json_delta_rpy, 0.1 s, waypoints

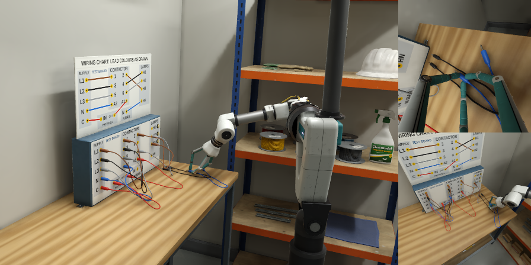R 474 -610 865, 52 -24 -82, -75 34 -57, 14, tips 0 -20 200, 10 2 197, -10 2 197. Base. Camera 269 1229 1525, 10 -97 -24, -99 -11 5

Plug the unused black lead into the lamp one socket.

{"arm": {"position": {"x": 0.3, "y": -0.4, "z": 0.8}, "rotation": {"roll": 0.1, "pitch": 0.0, "yaw": -0.5}, "thumb": {"thumb_x": 0.0, "thumb_y": 0.3, "thumb_z": 0.0}, "index": {"index_x": 10.0, "index_y": 6.0, "index_z": 0.0}, "middle": {"middle_x": -10.0, "middle_y": 6.0, "middle_z": 0.0}}, "base": {"forward": -0.1, "left": -0.4, "turn_left": 0.0}}
